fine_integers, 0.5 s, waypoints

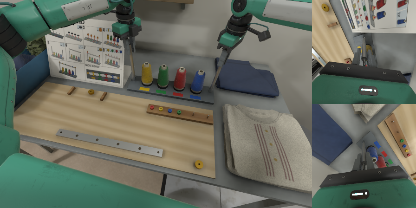R 695 -95 191, 0 1 -100, -88 48 0, 14. L 677 293 191, 0 0 -100, 91 -41 0, 20. Base. Head 15 50. Camera 132 37 537, 62 15 -77, 25 -97 1
69543,-9547,19089,-16051,26941,117,1417,67730,29280,19074,26345,17054,-44,2045,0,0,0,2575,8678

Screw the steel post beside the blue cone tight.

69519,-9573,19172,-25428,18426,205,2917,67787,29490,19037,17133,26386,-36,2328,24,8,-9,2550,8661
